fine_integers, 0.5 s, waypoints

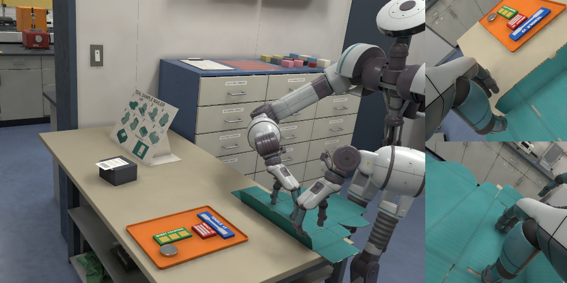R 557 20 22, 0 1 -100, -12 99 1, 91, tips 21 2 153, 30 113 154, 6 114 154. L 652 248 91, -21 2 -98, -97 8 21, 55, tips 21 -21 153, 30 -96 155, 6 -96 155. Base. Camera 1571 1039 759, -51 -79 -33, -85 51 9
55744,2015,2218,-1836,31339,110,9060,2137,237,15326,2999,11291,15434,580,11383,15393,65223,24844,9133,20310,-21965,-2345,5474,2122,-2068,15347,2959,-9562,15487,599,-9602,15474,0,0,0

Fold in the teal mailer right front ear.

55749,1885,1138,-1719,31423,109,8796,2055,502,15326,2993,11361,15431,571,11391,15588,64663,24509,6352,20304,-21954,-2361,5460,2141,-2078,15348,2955,-9557,15489,602,-9605,15469,-26,-48,-4
